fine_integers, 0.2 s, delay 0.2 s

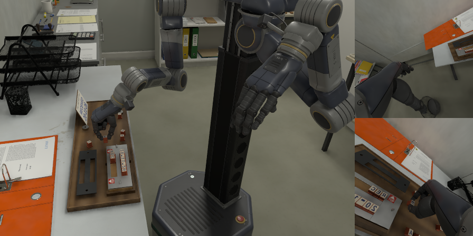R 452 -83 803, 1 0 -100, 90 -43 0, 2, tips 15 34 124, 16 58 126, 7 44 69, -10 40 61, -21 39 56. L 321 429 1111, 0 0 -100, -100 0 0, 96, tips 15 12 123, 21 -106 124, 4 -106 125, -13 -107 122, -28 -104 102. Base. Camera 810 773 1461, -53 -66 -54, -79 61 4
45186,-8332,80337,26543,16804,106,211,1502,3406,12426,1568,5843,12584,664,4391,6938,-955,3996,6111,-2111,3902,5563,32149,42920,111138,22196,-22187,-2,9600,1502,1200,12308,2111,-10567,12423,399,-10621,12530,-1255,-10690,12154,-2815,-10437,10222,0,0,0

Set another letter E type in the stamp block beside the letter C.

44671,-9019,80450,30184,8659,-22,0,1573,4131,12257,1667,5156,12386,668,4399,6590,-1050,4169,5926,-2084,3999,5441,32168,42959,111116,22187,-22177,4,9600,1502,1200,12308,2111,-10567,12423,399,-10621,12530,-1255,-10690,12154,-2815,-10437,10222,2,3,-1
